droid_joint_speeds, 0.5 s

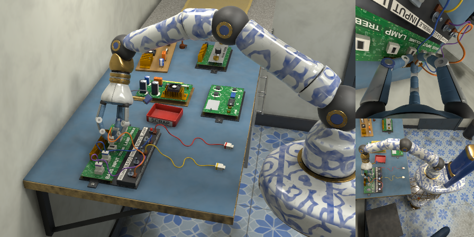R joints 15 57 8 60 27 71 -112, 655 16 59, 0 54 -84, -1 84 54, 13, tips 0 -12 147, 14 7 147, -14 7 147. Torso joints 533. Base. Camera 234 990 830, 19 -80 -56, -97 -23 1

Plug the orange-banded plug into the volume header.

[0.01, 0.00, 0.00, 0.06, 0.01, -0.08, -0.03, 0.86, 0.000, 0.000, 0.000, -0.004, 0.000, -0.002, 0.004, 0.000, -0.002, 0.000, 0.000, 0.000, 0.000]
